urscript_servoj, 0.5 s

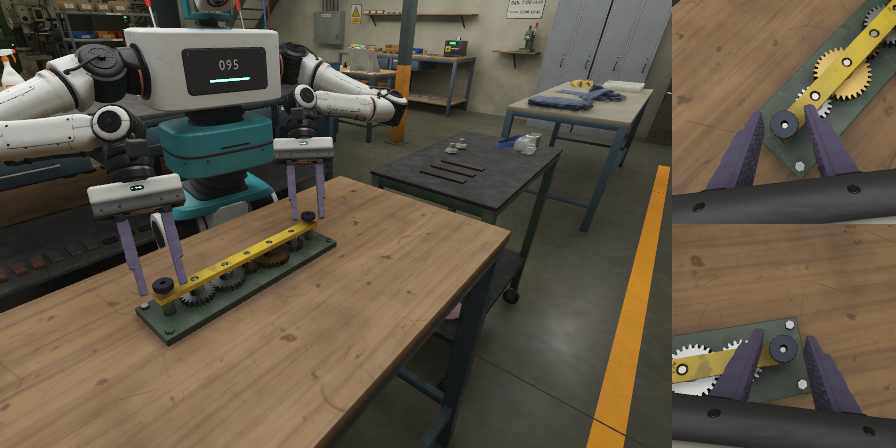R joints 45 70 -52 132 -136 82 67, 470 -310 78, 56 -10 -82, -17 -99 0, 46. L joints 68 32 -80 131 -137 85 63, 421 15 78, 49 -29 -82, -52 -85 0, 46. Torso joints 379. Base. Camera 1001 -416 443, -66 58 -48, 66 76 2
servoj([0.7852, 1.2145, -0.9073, 2.3110, -2.3726, 1.4299, 1.1756]) # right
rq_move(163) # right
servoj([1.1803, 0.5559, -1.3993, 2.2786, -2.3959, 1.4766, 1.0967]) # left
rq_move(163) # left
set_torso([0.379])
set_base([0.000, 0.000, 0.0000])

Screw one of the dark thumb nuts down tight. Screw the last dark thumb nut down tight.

servoj([0.8161, 1.2427, -0.8750, 2.3135, -2.2884, 1.4174, 1.1012]) # right
servoj([1.2110, 0.5199, -1.3682, 2.2629, -2.3319, 1.5427, 1.1284]) # left
set_base([0.000, 0.000, -0.0001])
